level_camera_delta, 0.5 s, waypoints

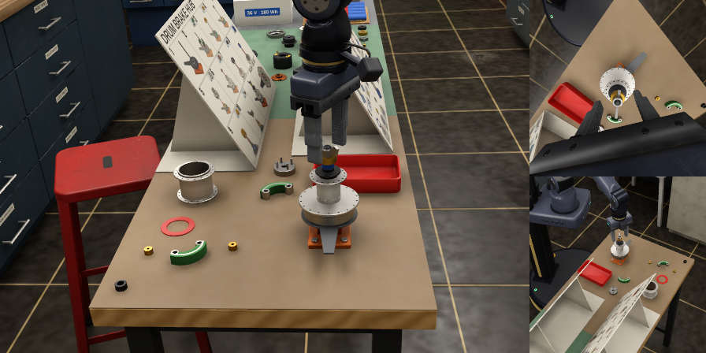R 61 421 847, -1 100 0, -59 0 -81, 57. Camera 573, -3 48 88, 100 7 0

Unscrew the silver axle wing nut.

R500500500499613501500
